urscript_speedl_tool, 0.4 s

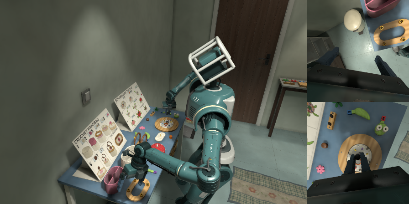R 134 893 1597, -7 94 34, 98 0 18, 16. L -97 814 742, -29 95 -10, 76 30 58, 110. Base. Camera 1003, 1 45 90, 100 -2 0

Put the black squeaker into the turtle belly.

speedl(in_tool([-0.034, 0.005, 0.101, 0.00, 0.00, 0.01]), a=5) # right
rq_move(255) # right
speedl(in_tool([0.000, 0.000, 0.000, 0.00, 0.00, 0.00]), a=5) # left
rq_move(0) # left
set_base([0.000, 0.000, 0.000])
